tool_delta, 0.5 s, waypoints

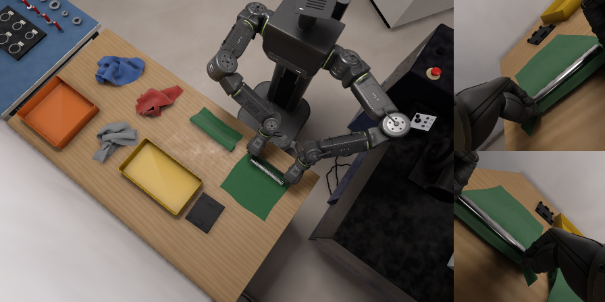R 128 1232 353, -1 100 -1, -62 -1 -78, 0, tips 13 33 105, 19 41 105, 3 40 106, -11 38 102, -24 40 92. L 262 1233 245, -1 100 -1, 63 1 78, 0, tips 12 -33 104, 18 -42 105, 3 -40 106, -10 -38 102, -23 -40 92. Base. Camera 2095, 0 96 28, 100 0 0

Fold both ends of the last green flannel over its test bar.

R499502499499500501501t506538476i496479488m501488493r500501500l500500500 L500498499501501500500t506464477i497522488m501512493r500499500l499499500 B500500500
